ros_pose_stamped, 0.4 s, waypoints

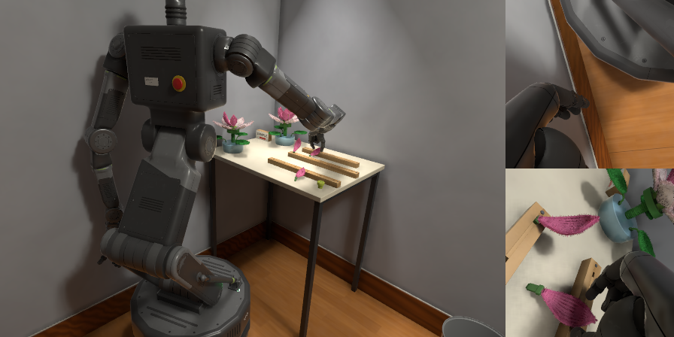R 571 -394 804, 24 -13 -96, 49 87 1, 21, tips 15 22 124, 15 72 125, 7 44 74, -10 40 66, -21 39 59. L -154 288 416, -67 10 -73, -74 -3 67, 96, tips 15 12 123, 21 -106 124, 4 -106 125, -13 -107 122, -28 -104 102. Base. Camera -910 -615 1256, 87 33 -36, 37 -93 3
right_pose: {position: {x: 0.5712, y: -0.3940, z: 0.8040}, orientation: {x: 0.252, y: 0.958, z: -0.031, w: 0.135}}
right_gripper: {position: 0.0211}
right_thumb: {thumb_x: 0.0150, thumb_y: 0.0218, thumb_z: 0.1240}
right_index: {index_x: 0.0149, index_y: 0.0718, index_z: 0.1252}
right_middle: {middle_x: 0.0067, middle_y: 0.0438, middle_z: 0.0738}
right_ring: {ring_x: -0.0099, ring_y: 0.0402, ring_z: 0.0663}
right_little: {little_x: -0.0210, little_y: 0.0392, little_z: 0.0592}
left_pose: {position: {x: -0.1539, y: 0.2882, z: 0.4156}, orientation: {x: 0.656, y: -0.661, z: -0.291, w: 0.218}}
left_gripper: {position: 0.0960}
left_thumb: {thumb_x: 0.0151, thumb_y: 0.0120, thumb_z: 0.1231}
left_index: {index_x: 0.0211, index_y: -0.1057, index_z: 0.1242}
left_middle: {middle_x: 0.0040, middle_y: -0.1062, middle_z: 0.1253}
left_ring: {ring_x: -0.0125, ring_y: -0.1069, ring_z: 0.1215}
left_little: {little_x: -0.0281, little_y: -0.1044, little_z: 0.1022}
base: {forward: 0.0000, left: 0.0000, turn_left: 0.000}

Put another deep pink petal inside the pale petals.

right_pose: {position: {x: 0.5736, y: -0.3950, z: 0.7960}, orientation: {x: 0.252, y: 0.958, z: -0.032, w: 0.136}}
right_gripper: {position: 0.0207}
right_thumb: {thumb_x: 0.0152, thumb_y: 0.0224, thumb_z: 0.1241}
right_index: {index_x: 0.0149, index_y: 0.0716, index_z: 0.1251}
right_middle: {middle_x: 0.0066, middle_y: 0.0439, middle_z: 0.0745}
right_little: {little_x: -0.0215, little_y: 0.0392, little_z: 0.0586}
left_pose: {position: {x: -0.1540, y: 0.2883, z: 0.4156}, orientation: {x: 0.656, y: -0.661, z: -0.291, w: 0.218}}
base: {forward: 0.0001, left: 0.0001, turn_left: 0.000}
